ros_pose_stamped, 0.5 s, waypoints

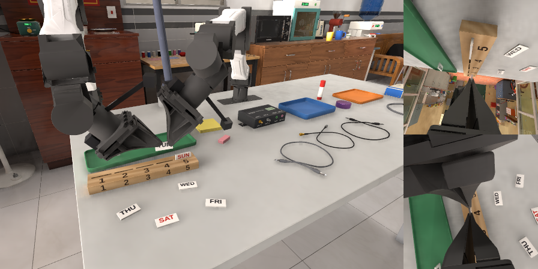R 448 -159 861, 5 62 -78, 100 -8 0, 2. L 451 -125 856, -6 -72 -69, 100 -9 0, 2. Camera 909 -250 1109, -82 35 -45, 40 92 0
right_pose: {position: {x: 0.4478, y: -0.1591, z: 0.8608}, orientation: {x: -0.693, y: -0.641, z: -0.242, w: 0.224}}
right_gripper: {position: 0.0019}
left_pose: {position: {x: 0.4505, y: -0.1253, z: 0.8556}, orientation: {x: 0.677, y: 0.621, z: -0.291, w: 0.268}}
left_gripper: {position: 0.0019}

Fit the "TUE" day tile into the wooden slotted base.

right_pose: {position: {x: 0.4472, y: -0.1647, z: 0.8596}, orientation: {x: -0.690, y: -0.646, z: -0.242, w: 0.218}}
right_gripper: {position: 0.0000}
left_pose: {position: {x: 0.4496, y: -0.1163, z: 0.8549}, orientation: {x: 0.676, y: 0.622, z: -0.291, w: 0.268}}
left_gripper: {position: 0.0249}
